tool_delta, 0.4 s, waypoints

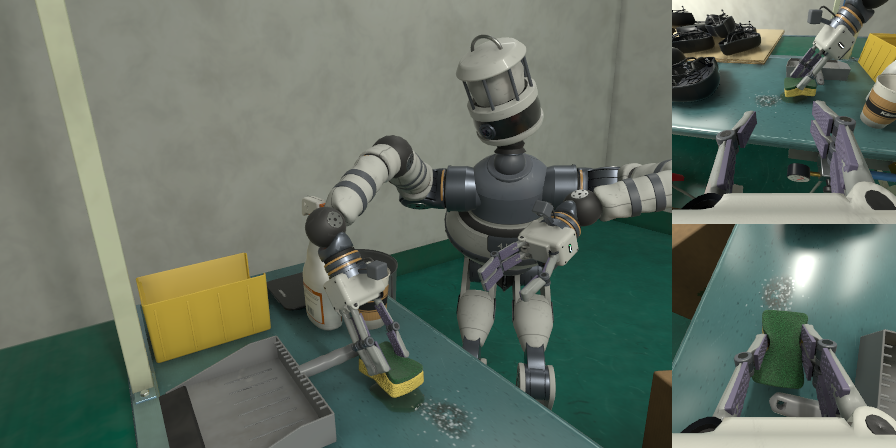R 48 445 665, 37 82 -44, -76 0 -65, 43. L 265 376 749, -77 37 -52, -56 0 83, 70. Camera 1230, -2 31 95, 100 8 0

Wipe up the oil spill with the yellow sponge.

R489491514501500499499 L500500500
